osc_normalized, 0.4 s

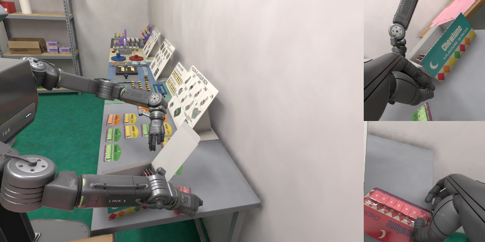R 716 -134 18, -1 44 -90, 100 2 0, 18, tips 13 18 91, 14 60 92, 5 37 62, -8 34 56, -18 33 50. L 572 90 83, 2 -31 -95, -5 95 -31, 0, tips 12 -35 104, 20 -42 105, 6 -42 105, -8 -34 51, -18 -34 46. Base. Camera 672 -673 643, 1 87 -49, 100 2 6

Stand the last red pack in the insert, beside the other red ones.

[-0.002, 0.003, -0.093, 0.000, 0.000, 0.000, 0.71, 0.006, 0.032, 0.000, 0.008, -0.036, 0.005, 0.000, 0.000, 0.000, 0.000, 0.000, 0.000, 0.000, 0.000, 0.000, 0.000, 0.000, 0.000, 0.000, 0.000, 0.000, 1.00, 0.000, 0.000, 0.000, 0.000, 0.000, 0.000, 0.000, 0.000, 0.000, 0.000, 0.000, 0.000, 0.000, 0.000, 0.000, 0.000, 0.000, 0.000]
